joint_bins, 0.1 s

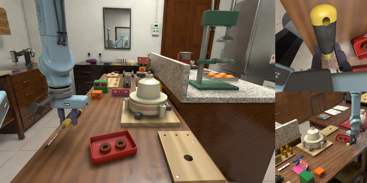R joints 16 39 -1 142 -32 -1 -41, 361 -89 65, -1 0 -100, 84 -54 -1, 28. Torso joints 580. Base. Camera 323 -576 312, 53 79 -31, 84 -55 2

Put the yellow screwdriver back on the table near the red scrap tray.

133 129 123 130 124 123 124 1 128 128 128 128
